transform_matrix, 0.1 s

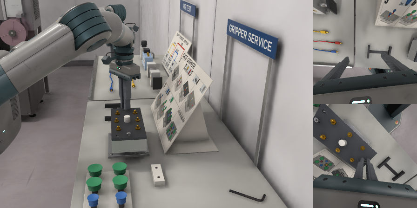R 513 122 113, 0 1 -100, -63 78 1, 11. L 467 400 162, -1 0 -100, 30 -95 0, 127. Base. Camera 571 -1010 584, 5 92 -38, 100 -5 1
right matrix: -0.777 -0.629 0.002 0.513 -0.629 0.777 0.008 0.122 -0.006 0.005 -1.000 0.113; gripper: 0.011
left matrix: 0.955 0.297 -0.006 0.467 0.297 -0.955 0.002 0.400 -0.005 -0.003 -1.000 0.162; gripper: 0.127
base: 0.000 0.000 0.000

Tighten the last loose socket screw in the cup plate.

right matrix: -0.999 -0.035 0.005 0.513 -0.035 0.999 0.004 0.122 -0.005 0.004 -1.000 0.114; gripper: 0.000
left matrix: 0.955 0.297 -0.006 0.467 0.297 -0.955 0.002 0.400 -0.005 -0.004 -1.000 0.162
